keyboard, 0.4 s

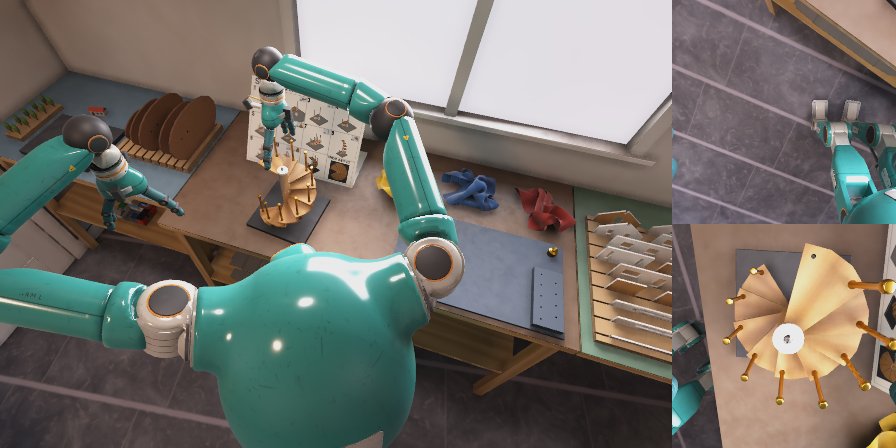R -155 689 742, -3 100 -3, 31 4 95, 126, tips 0 -74 146, 12 74 146, -12 73 146. L -432 666 490, 0 100 0, 98 0 20, 126, tips 0 75 145, 12 -74 147, -12 -74 147. Base. Camera 992, 0 82 58, 100 0 0

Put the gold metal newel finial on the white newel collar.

R> d51 f12 s10 q2 x24 thumb 0 15 1 index 0 -17 1 middle 0 -16 0
